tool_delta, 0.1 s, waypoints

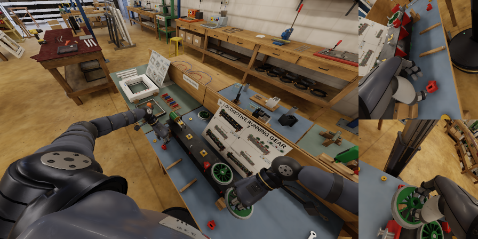R 245 572 79, 1 100 0, -91 1 -42, 23, tips 14 27 125, 24 65 126, 5 63 125, -10 43 56, -22 42 51. L -112 681 427, 0 100 0, -84 0 55, 32, tips 15 -23 124, 24 -70 125, 6 -70 125, -10 -41 66, -22 -39 60. Base. Camera 771, 0 74 67, 100 0 0

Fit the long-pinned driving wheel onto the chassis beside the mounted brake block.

R384497493500499550485t502531488i498487496m500485493r500500500l500500501 L499500499500500501500t500500500i500500500m500501500r500500500l500500500 B501500500
